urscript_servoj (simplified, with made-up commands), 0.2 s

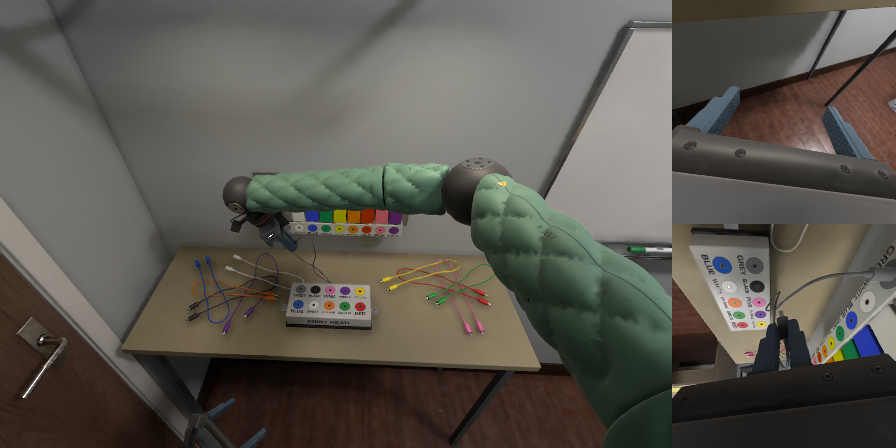R joints 81 1 -101 78 69 -102 -28, 774 158 1054, 13 -46 -88, 96 28 0, 12. L joints -38 29 -7 121 -128 22 -39, 415 239 811, 71 -49 -50, -57 -82 0, 100. Torso joints 904. Base. Camera 145 8 1672, 76 3 -65, 4 -100 0
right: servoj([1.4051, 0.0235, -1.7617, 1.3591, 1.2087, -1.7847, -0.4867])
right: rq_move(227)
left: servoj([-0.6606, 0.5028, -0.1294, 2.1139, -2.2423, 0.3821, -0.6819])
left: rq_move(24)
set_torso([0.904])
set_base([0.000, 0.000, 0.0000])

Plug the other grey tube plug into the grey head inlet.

right: servoj([1.4279, 0.0094, -1.8774, 1.4225, 1.1238, -1.7613, -0.5744])
right: rq_move(255)
set_base([0.000, 0.000, -0.0003])
